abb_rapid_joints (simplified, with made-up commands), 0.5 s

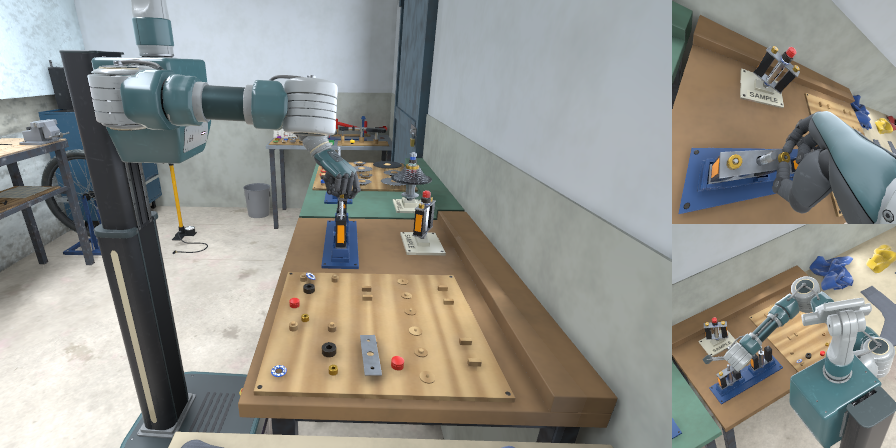R joints 88 1 -103 104 58 -103 132, 449 117 104, 0 0 -100, 88 -47 0, 3, tips 16 34 106, 18 60 108, 6 43 65, -9 41 58, -22 40 53. Torso joints 733. Base. Camera 498 -869 440, -6 92 -38, 100 7 1
MoveAbsJ [88.5,1.4,-103.2,104.1,57.9,-102.7,131.5], v10, fine, tool0;
g_MoveTo 2.6;
Set_thumb [16.3,34.0,105.9];
Set_index [18.4,60.1,108.0];
Set_middle [6.3,43.2,64.8];
Set_ring [-9.5,41.1,57.8];
Set_little [-21.6,39.8,52.7];
Set_torso [732.6];
Set_base [0.0,0.0,0.0];

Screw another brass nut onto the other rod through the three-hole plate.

MoveAbsJ [96.0,18.3,-111.8,115.5,47.2,-56.9,79.9], v150, fine, tool0;
g_MoveTo 6.0;
Set_thumb [16.3,31.7,105.5];
Set_index [18.4,61.1,107.7];
Set_middle [6.3,43.1,68.4];
Set_ring [-9.5,40.7,59.9];
Set_little [-20.7,39.7,54.7];
Set_torso [734.0];
Set_base [-0.1,-0.1,0.0];
